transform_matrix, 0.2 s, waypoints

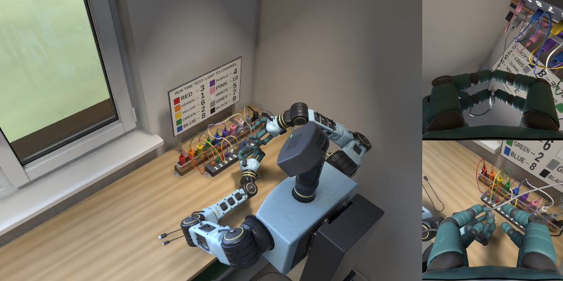R 444 -208 270, 61 39 -69, 61 -78 10, 31, tips 19 -23 131, 19 24 131, -19 23 131, -19 -24 131. L 471 -218 173, 65 -73 20, 70 49 -52, 0, tips 19 6 108, 19 -7 108, -19 -10 110, -19 11 109. Base. Camera -267 610 1294, 55 -45 -70, -64 -77 -2
right matrix: 0.504 0.613 0.608 0.444 0.482 -0.784 0.391 -0.208 0.716 0.096 -0.691 0.270; gripper: 0.031; thumb: 0.019 -0.023 0.131; index: 0.019 0.024 0.131; middle: -0.019 0.023 0.131; ring: -0.019 -0.024 0.131
left matrix: -0.283 0.703 0.653 0.471 -0.478 0.487 -0.731 -0.218 -0.831 -0.519 0.198 0.173; gripper: 0.000; thumb: 0.019 0.006 0.108; index: 0.019 -0.007 0.108; middle: -0.019 -0.010 0.110; ring: -0.019 0.011 0.109
base: 0.000 0.000 0.000

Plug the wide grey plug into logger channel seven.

right matrix: 0.530 0.594 0.605 0.456 0.488 -0.797 0.355 -0.199 0.694 0.107 -0.712 0.254
left matrix: -0.284 0.703 0.652 0.471 -0.477 0.487 -0.732 -0.218 -0.832 -0.519 0.197 0.172; index: 0.019 -0.006 0.108; middle: -0.019 -0.006 0.108; ring: -0.019 0.008 0.108
